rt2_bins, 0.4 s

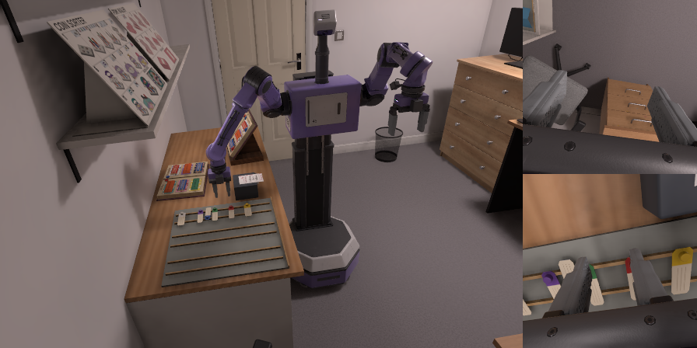R 320 -530 78, -1 0 -100, 2 100 -1, 45. L 589 139 410, 0 0 -100, 0 100 0, 94. Base. Camera 1563 -453 884, -86 7 -51, 13 99 -8

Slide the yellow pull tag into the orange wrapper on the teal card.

0 143 182 126 128 126 130 133 128 128 128 128 128 128 0 128 128 128
